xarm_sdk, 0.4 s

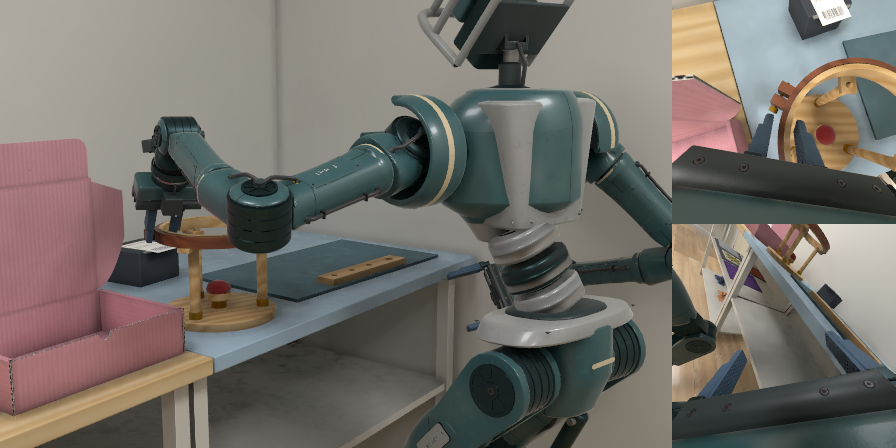R 238 -128 766, 44 88 -19, 62 -14 77, 110. L 402 480 961, 50 -7 -86, -25 -97 -6, 30. Base. Camera -899 1139 1240, 76 -62 -18, -63 -78 0
right.set_servo_cartesian([238.2, -128.0, 765.8, 103.9, -37.4, 145.0])
right.set_gripper_position(850)
left.set_servo_cartesian([401.8, 479.6, 961.1, -175.9, -30.2, -16.5])
left.set_gripper_position(229)
base.move(0.0, 0.0, 0.0)

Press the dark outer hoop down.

left.set_servo_cartesian([393.3, 481.0, 971.7, -175.9, -30.2, -11.6])
base.move(-0.2, 0.0, 0.0)
